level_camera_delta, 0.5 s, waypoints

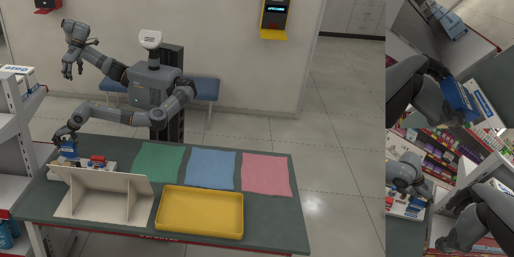R -559 756 1605, -1 100 -1, -46 -1 -89, 58, tips 17 10 124, 27 84 124, 6 84 124, -13 40 67. L -583 1046 1409, 0 100 2, 99 1 -11, 66, tips 17 -4 123, 27 -86 125, 6 -87 125, -13 -41 59. Base. Camera 1200, 2 55 84, 100 -4 0

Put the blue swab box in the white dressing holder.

R500500501500499500501t500500500i500500500m500500500r500500499 L497531495499500501486t500495500i500503500m500501500r500500500 B500500500
